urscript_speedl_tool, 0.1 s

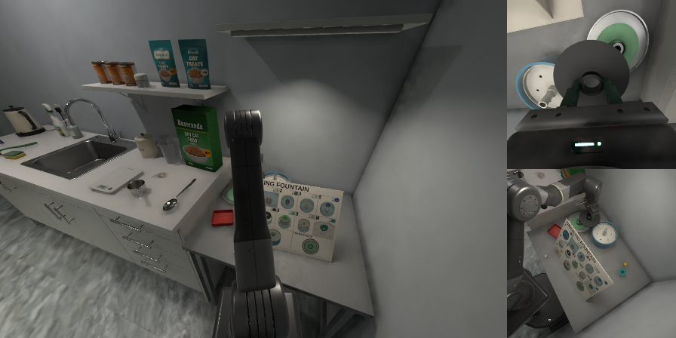R -6 556 773, 0 100 0, -95 0 32, 43. Base. Camera 720, 0 57 82, 100 0 0

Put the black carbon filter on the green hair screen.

speedl(in_tool([0.081, 0.165, 0.169, 0.00, 0.00, 0.00]), a=5)
rq_move(178)
set_base([0.000, 0.000, 0.00])
